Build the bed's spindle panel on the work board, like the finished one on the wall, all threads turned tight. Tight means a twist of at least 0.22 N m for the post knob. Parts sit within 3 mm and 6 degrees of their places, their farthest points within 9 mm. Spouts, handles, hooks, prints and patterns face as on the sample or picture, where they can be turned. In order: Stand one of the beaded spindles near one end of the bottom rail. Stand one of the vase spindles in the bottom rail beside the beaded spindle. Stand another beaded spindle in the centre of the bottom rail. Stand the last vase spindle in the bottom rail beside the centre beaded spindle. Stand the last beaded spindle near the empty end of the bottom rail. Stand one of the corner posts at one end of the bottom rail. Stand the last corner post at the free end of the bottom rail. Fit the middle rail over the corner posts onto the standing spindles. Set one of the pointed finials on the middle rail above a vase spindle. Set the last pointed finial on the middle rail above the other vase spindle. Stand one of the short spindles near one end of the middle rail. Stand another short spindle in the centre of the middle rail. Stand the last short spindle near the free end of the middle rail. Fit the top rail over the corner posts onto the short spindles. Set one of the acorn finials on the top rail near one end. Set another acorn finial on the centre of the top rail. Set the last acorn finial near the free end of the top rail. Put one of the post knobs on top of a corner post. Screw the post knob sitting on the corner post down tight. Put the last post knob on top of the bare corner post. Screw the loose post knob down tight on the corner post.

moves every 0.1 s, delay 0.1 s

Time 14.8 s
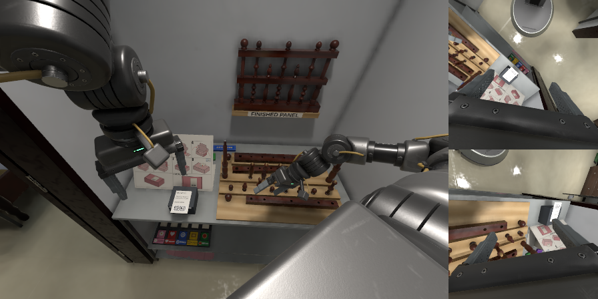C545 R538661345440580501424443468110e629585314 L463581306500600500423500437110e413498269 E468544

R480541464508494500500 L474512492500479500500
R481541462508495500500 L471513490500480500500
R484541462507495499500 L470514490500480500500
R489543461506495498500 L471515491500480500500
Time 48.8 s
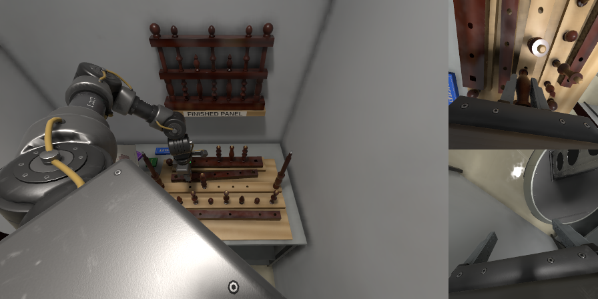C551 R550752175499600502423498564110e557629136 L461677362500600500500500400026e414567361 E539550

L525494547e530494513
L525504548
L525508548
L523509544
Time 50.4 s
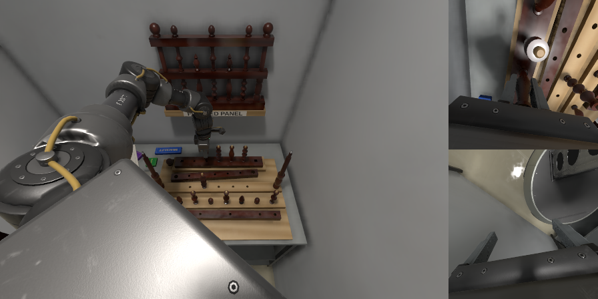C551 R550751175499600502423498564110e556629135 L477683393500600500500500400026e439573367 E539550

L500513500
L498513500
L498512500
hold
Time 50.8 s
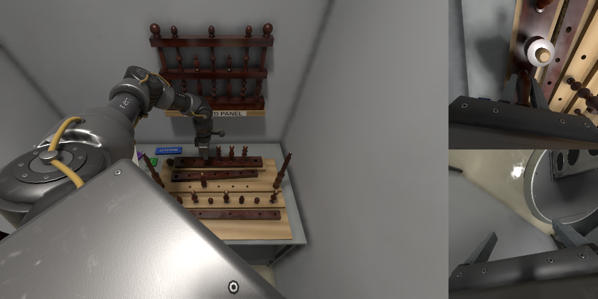C551 R550752176499600502423498564110e556629136 L477686394500600501500501400026e440575368 E539550

hold
L499504500
L500501500500500500514
L500500500
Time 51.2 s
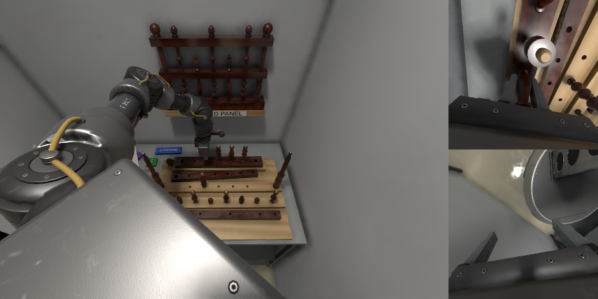C551 R550751175499600502423498564110e556629136 L477686393500600500500500400026e439575367 E539550

hold
hold
hold
hold
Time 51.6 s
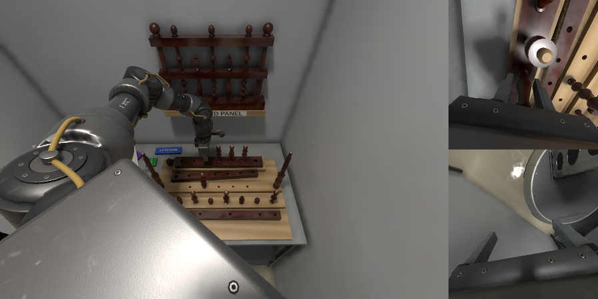C551 R550751175499600502423498564110e556629135 L477686393500600500500500400040e439575367 E539550

L500498500
L500488500e497489502
L500474500
L500459500
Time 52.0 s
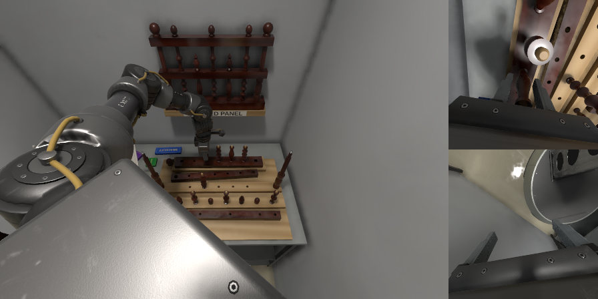C551 R550751175499600502423498564110e556629135 L477681393500600500500500400040e438571367 E539550

L500450498
L500447492
L499451484
L499462470e479477496
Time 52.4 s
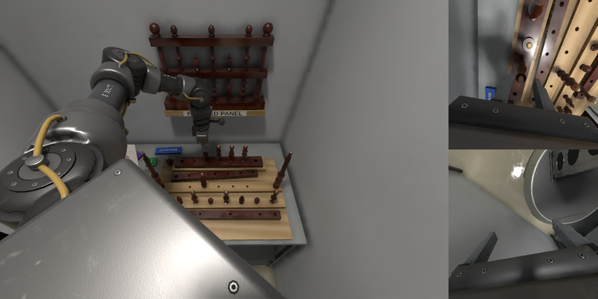C551 R550751175499600502423498564110e556629135 L477662390500600501500501400040e430560367 E539550

L499475456
L498492447
L498505446
L498520451
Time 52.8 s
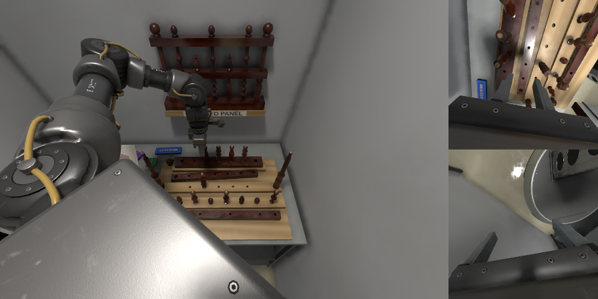C551 R550751175499600502423498564110e556629136 L476656371500600501500501400040e423557366 E539550

L499532458
R500500500 L499544471
L500550483e513526501
L500553492
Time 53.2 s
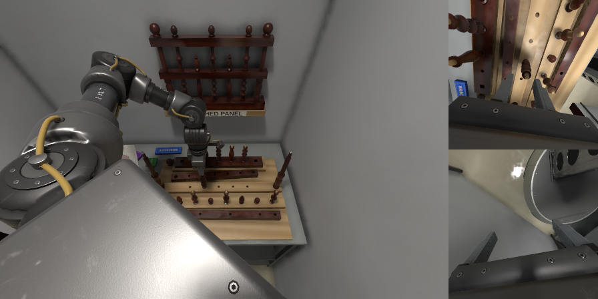C551 R550751175499600502423498564110e556629135 L476672359500600500500500400040e427567366 E539550

L500552497
L500543500
L500532501
L500517500
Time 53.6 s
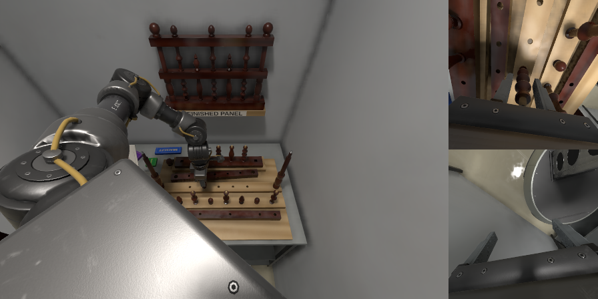C551 R550751175499600502423498564110e556629135 L476690358500600500500500400040e432577365 E539550

L500506499
L500500500
hold
hold
L500500500500500500460
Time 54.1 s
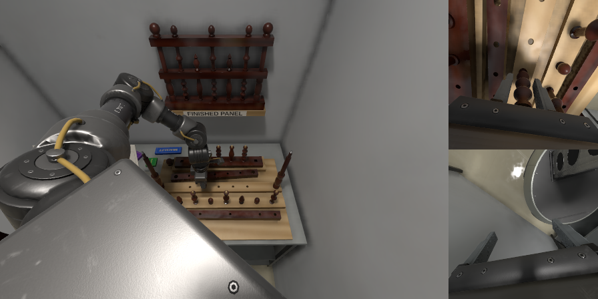C551 R550751175499600502423498564110e556629135 L476691358500600500500500400040e432578365 E539550

hold
L500500500
L500497500
L499485501
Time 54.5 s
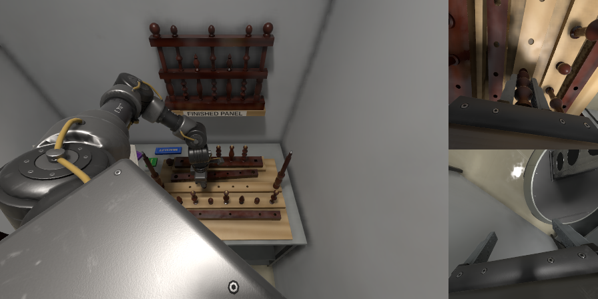C551 R550751175499600502423498564110e556629135 L476691358500600500500500400026e432578365 E539550

L498471505
L494461516e484472502
L488459528e479470500
L481472542e480477498
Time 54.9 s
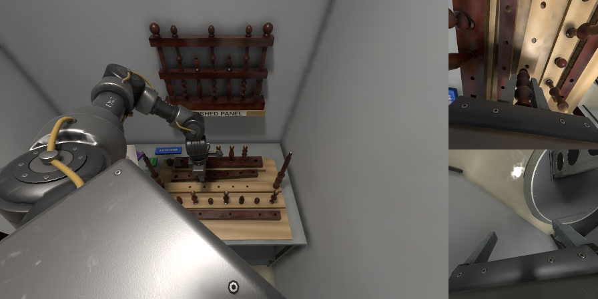C551 R550752175499600502423498564110e556629136 L473678364500600500500500400026e426569365 E539550

L477489552e487487498
L475502556
L476507555
L481510544
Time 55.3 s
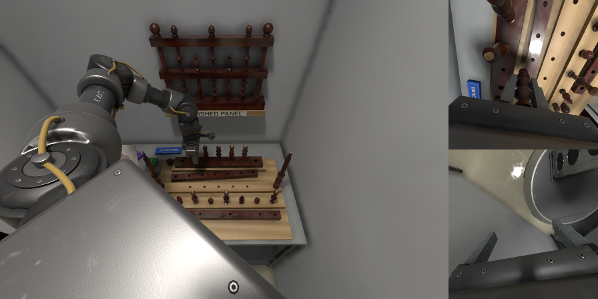C551 R550751175499600502423498564110e556629135 L464676384500600500500500400026e422566364 E539550

L487511530
L493508515
hold
hold
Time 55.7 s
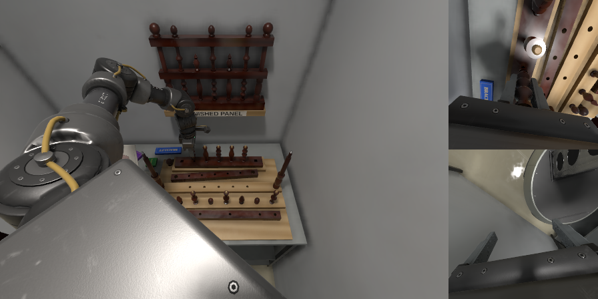C551 R550751175499600502423498564110e556629135 L460679393500600500500500400026e424568365 E539550

hold
L500500500
L500501500
L500507500
L500512500
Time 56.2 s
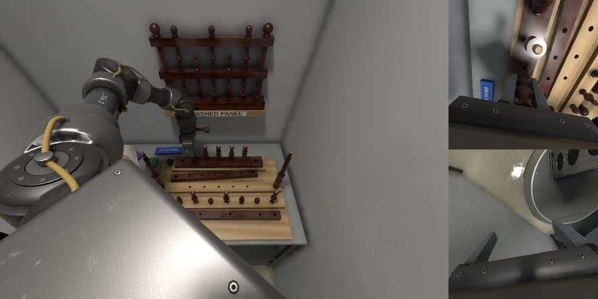C551 R550751175499600502423498564110e556629135 L460680393500600500500500400026e424569365 E539550

L500515500
L500514500
L499514500
L498513500
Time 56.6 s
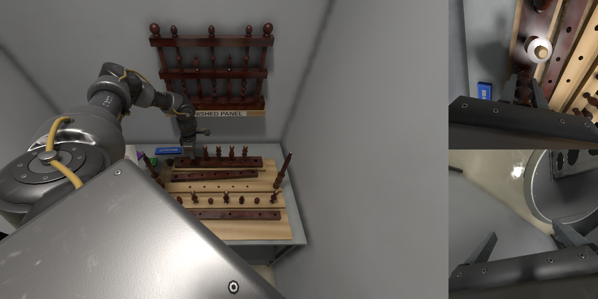C551 R550751175499600502423498564110e556629136 L460685393500600500500500400026e426572365 E539550

L498512500
hold
hold
L499504500
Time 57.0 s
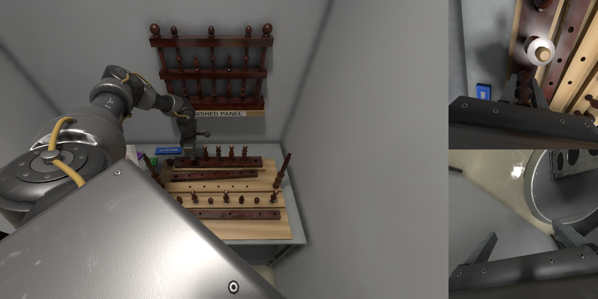C551 R550752176499600502423498564110e556629136 L460686394500600501500501400026e427573366 E539550

L499501500499500500514
L500500500
hold
hold
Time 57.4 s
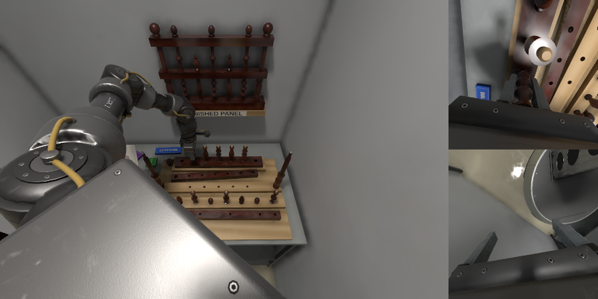C551 R550751175499600502423498564110e556629135 L460686393500600500500500400040e427573364 E539550

hold
hold
L500498500
L500487500
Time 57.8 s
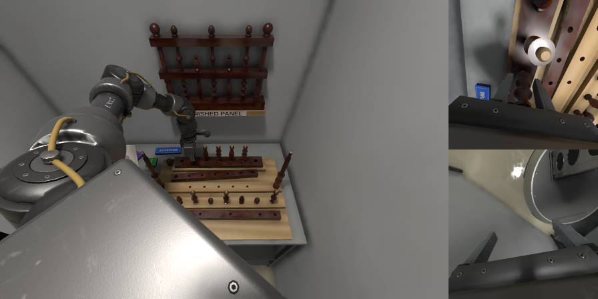C551 R550751175499600502423498564110e556629135 L460686393500600500500500400040e427573365 E539550

L499472500e489480500
L500456500e484471499
L498446497500500500506e479468497
L494443491
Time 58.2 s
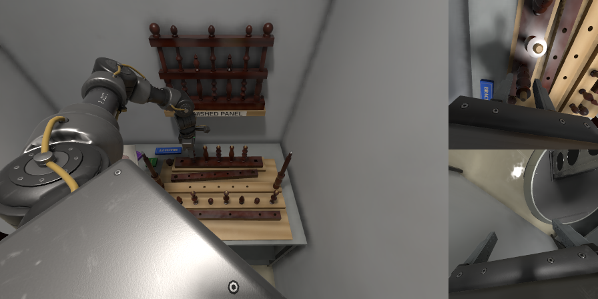C551 R550752175499600502423498564110e556629135 L460674393501600500500500400040e421563364 E539550

L487448482
L479459471
L472471461
L467483455
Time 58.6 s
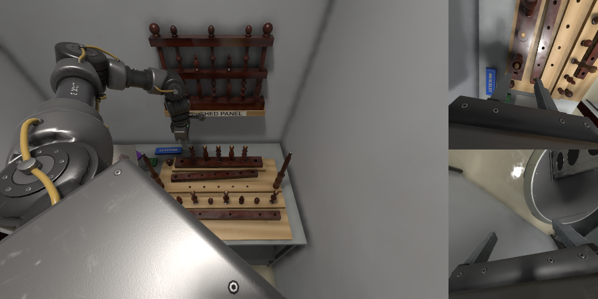C551 R550751175499600502423498564110e556629135 L454655384501600500500500400046e405556358 E539550

L466489452
L465493451
L464494454
L458496464
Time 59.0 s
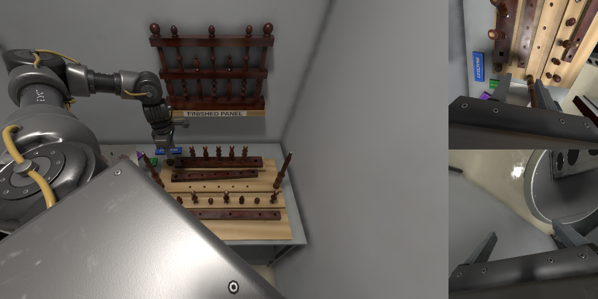C551 R550751175499600502423498564110e556629135 L441650366501600500500500400046e387556345 E539550

L453499477
L461508489e475504468
L474515496e487505482
L489513501500500501500
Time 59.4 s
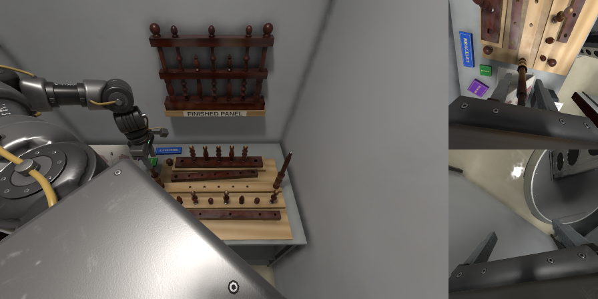C551 R550751175499600502423498564110e557629136 L425651358501600500500500400046e376558332 E539550

L497505501
hold
hold
hold
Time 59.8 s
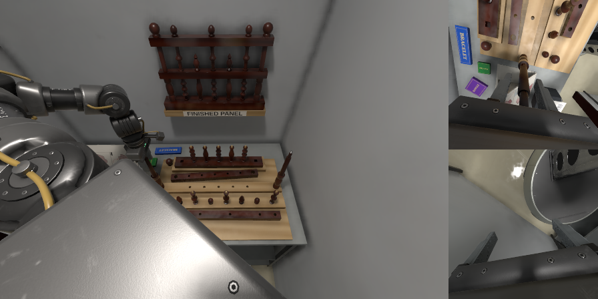C551 R550751175499600502423498564110e556629135 L423653358500600500500500400046e375558331 E539550

L499500500
L500501500500500500460
L500501500500499500460
L501501500500499500460
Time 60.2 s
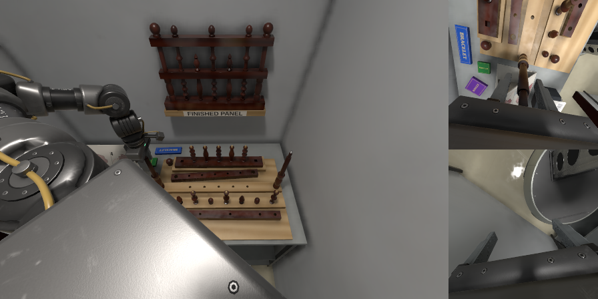C551 R550751175499600502423498564110e556629135 L423654358500600500500500400035e375558331 E539550

L501500500500500500472
L501498500
L500487500
L500474502
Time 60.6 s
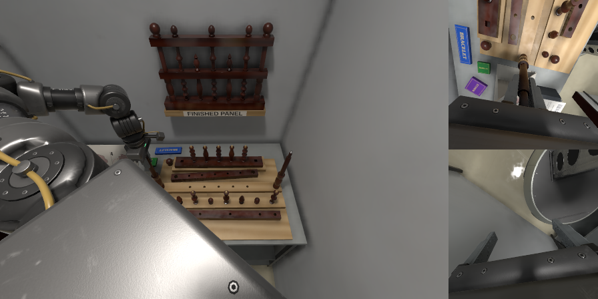C551 R550751175499600502423498564110e556629135 L423653358500600500500500400018e375558331 E539550

L500463509
L501461518
L507474533
L515489545
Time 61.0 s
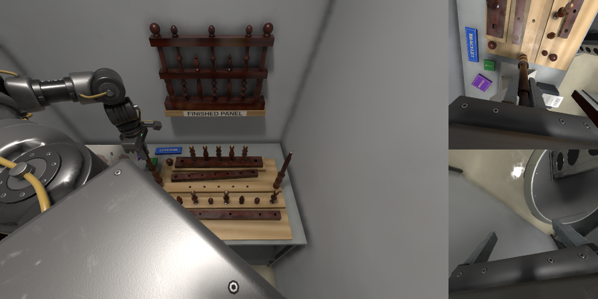C551 R550751175499600502423498564110e557629136 L423639363500600500501500400018e376556332 E539550

L525499550
L533501547
L537500543
L536500538
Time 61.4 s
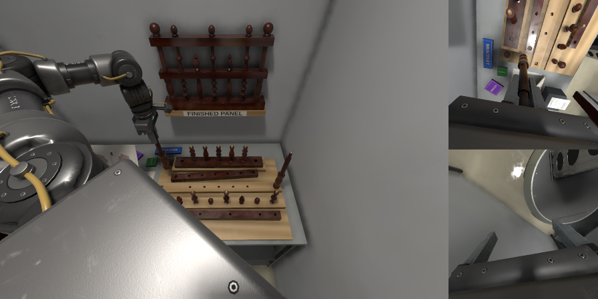C551 R550751175499600502423498564110e556629135 L434639381500600499500499400018e390554347 E539550

L529503530e532495526
L518507521
L508505511
hold
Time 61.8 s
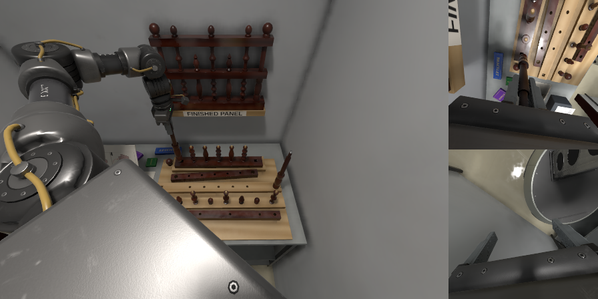C551 R550751175499600502423498564110e556629135 L444640392500600500500500400018e400553355 E539550

L499500500
hold
L501499500
L502502500
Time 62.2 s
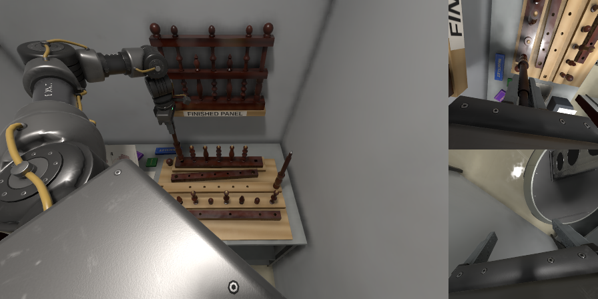C551 R550751175499600502423498564110e556629136 L444641393500600500501500400018e401553355 E539550

L502508500
L500512499
L500512499
L500511500
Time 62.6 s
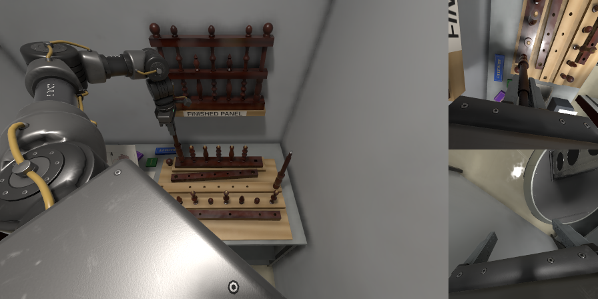C551 R550751175499600502423498564110e556629135 L444644393500600500501500400018e402554356 E539550

L500511500
L499511500
L498514501
L497515502
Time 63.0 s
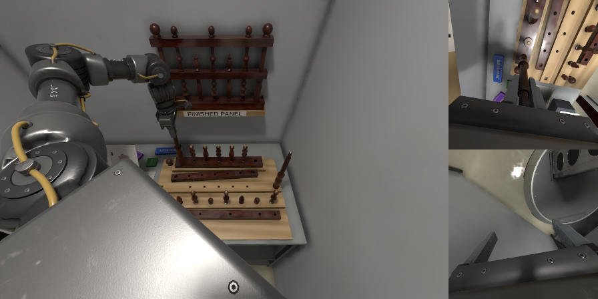C551 R550752176499600502423498564110e556629137 L444647393499600501501501400018e402555357 E539550

hold
hold
hold
hold
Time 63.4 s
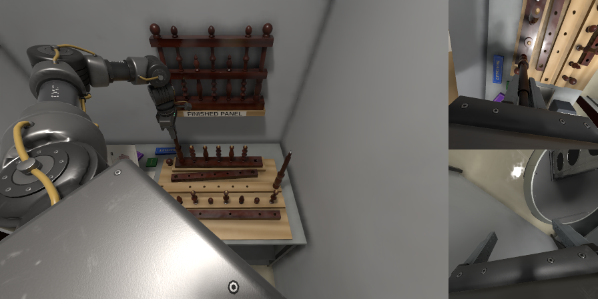C551 R550752176499600502423498564110e556629136 L444648394500600500501500400018e402556357 E539550

L499504500
L500501500500500500528
hold
L500500500
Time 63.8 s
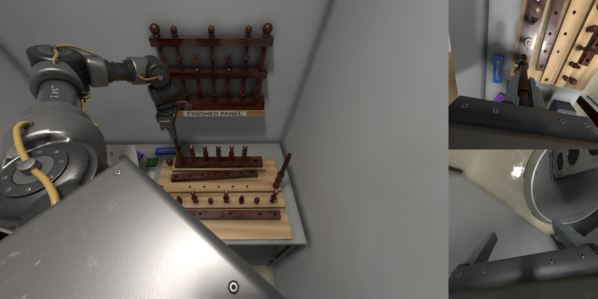C551 R550751175499600502423498564110e556629135 L444648393500600500501500400018e402556356 E539550

hold
L501499499
hold
hold
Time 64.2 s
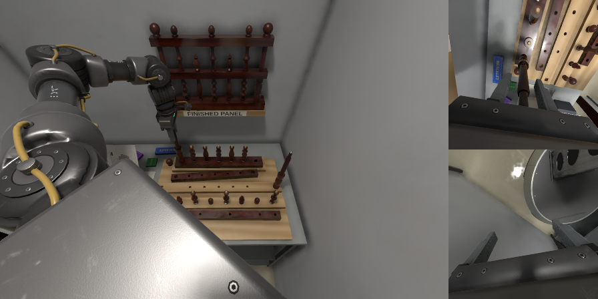C551 R550751175499600502423498564110e556629136 L444648393500600500501500400046e402556356 E539550

hold
L501499500
L509494497
L521490494
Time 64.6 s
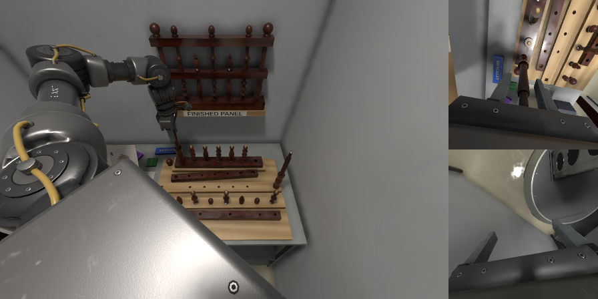C551 R550751175499600502423498564110e556629135 L445648392500600500501500400046e402555356 E539550

L537492490
L549497486
L555501484e536498519
L556502484
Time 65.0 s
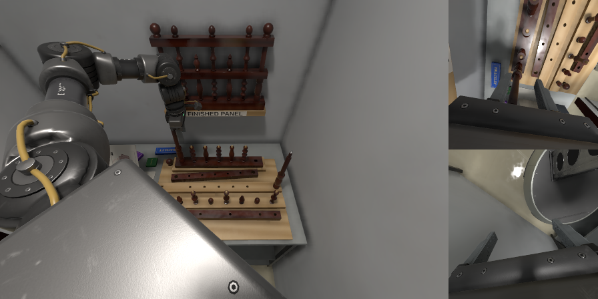C551 R550751175499600502423498564110e556629136 L460645388500600501501501400046e413555362 E539550

L556502485
L556502484
L556502483e548500514
L556502483e551494512
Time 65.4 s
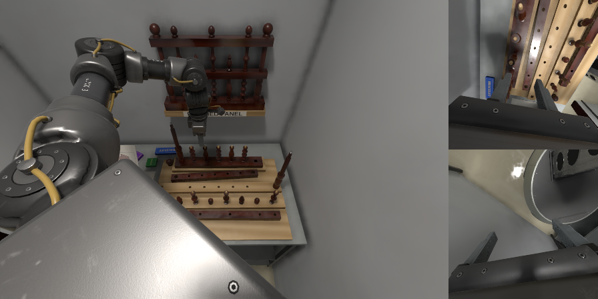C551 R550752175499600502423498564110e556629136 L482647382500600500501500400046e430556368 E539550

L557501484e554493510
L555501485e552499506
L555501484e552502503
L555502484e554504501
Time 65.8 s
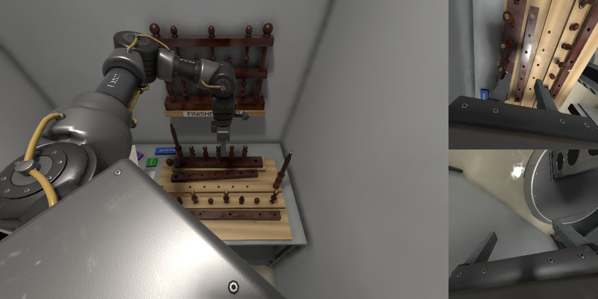C551 R550752175499600502423498564110e556629135 L504647375500600500501500400046e451554370 E539550

L556501484e555500497
L557502484e557497493
L557502484e557496490
L555501485e554500486
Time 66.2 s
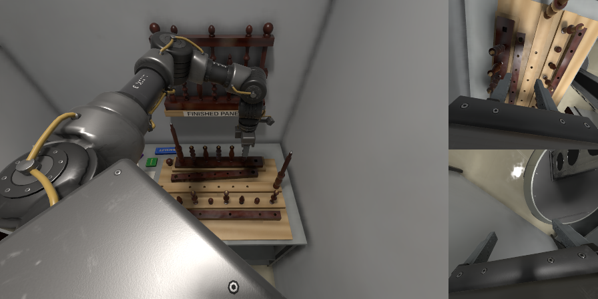C551 R550751175499600502423498564110e556629135 L527648369500600500501500400046e474554367 E539550

L556501484e554503483
L555502484e553504479
L555503484e554505476
L552503485e551506474
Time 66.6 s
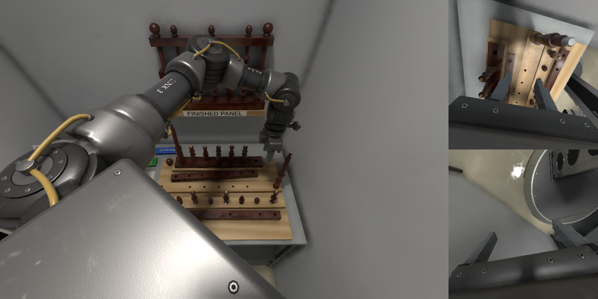C551 R550751175499600502423498564110e556629135 L549648362500600500501500400046e496555359 E539550

L539510489
L524516493
L509513498
L502505500
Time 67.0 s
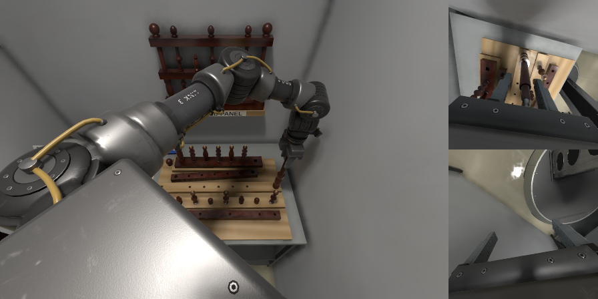C551 R550752175499600502423498564110e556629136 L562653358500600500501500400046e507559352 E539550

hold
hold
hold
L501500499500500500460
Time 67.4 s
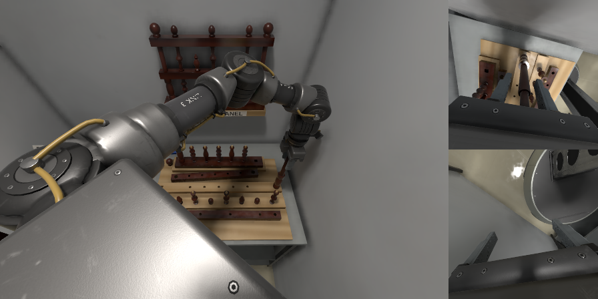C551 R550751175499600502423498564110e556629135 L563653358500600500501500400046e508559352 E539550

L500501500500500500460
L500501500499500500460
L499498500500500500470
L500487500
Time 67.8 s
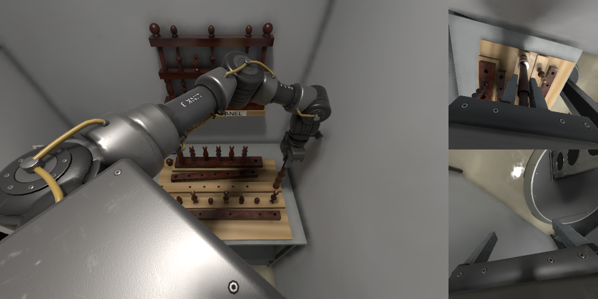C551 R550751175499600502423498564110e556629135 L563654358500600500501500400018e508560352 E539550

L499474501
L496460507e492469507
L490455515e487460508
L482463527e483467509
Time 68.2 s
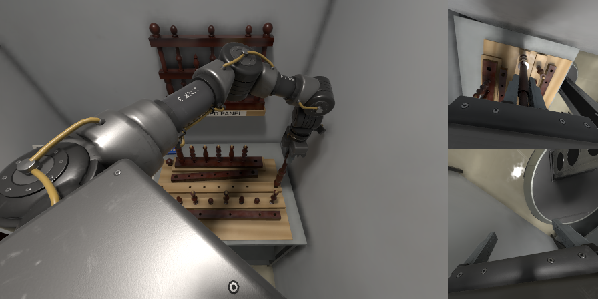C551 R550751175499600502423498564110e556629135 L562642360500600500501500400018e504549354 E539550

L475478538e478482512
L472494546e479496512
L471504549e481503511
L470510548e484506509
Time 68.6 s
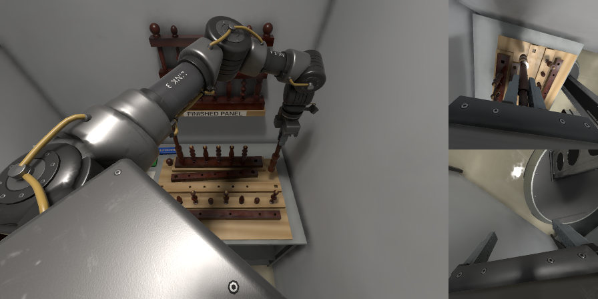C551 R550752175499600502423498564110e556629136 L553635375500600500501500400012e497545359 E539550

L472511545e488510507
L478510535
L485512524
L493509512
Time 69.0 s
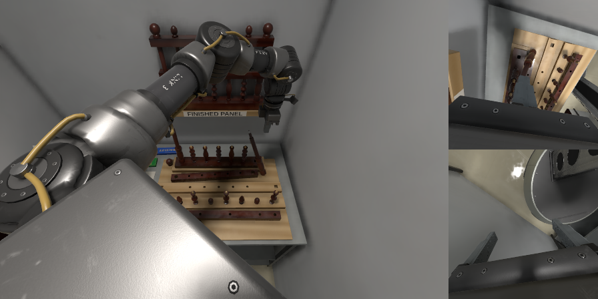C551 R550752175499600502423498564110e556629136 L543639391500600500501500400000e493549361 E539550

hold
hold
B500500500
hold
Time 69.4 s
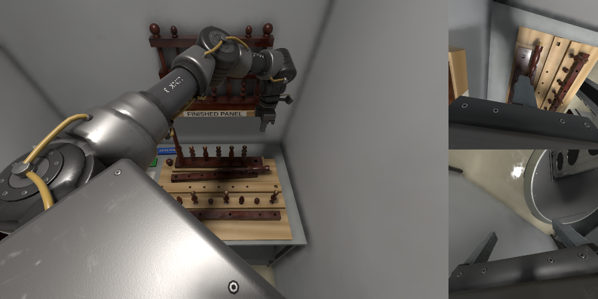C551 R550752175499600502423498564110e556629136 L542641393500600500501500400000e493550361 E539550

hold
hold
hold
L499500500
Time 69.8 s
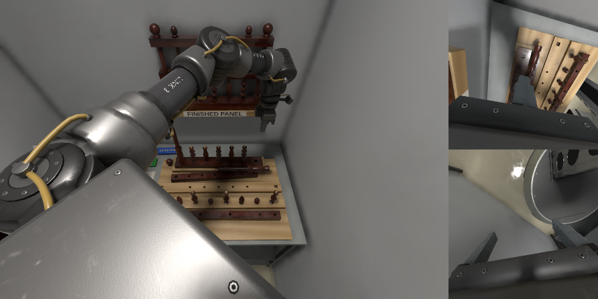C551 R550752175499600502423498564110e556629136 L542641393500600500501500400000e493550361 E539550

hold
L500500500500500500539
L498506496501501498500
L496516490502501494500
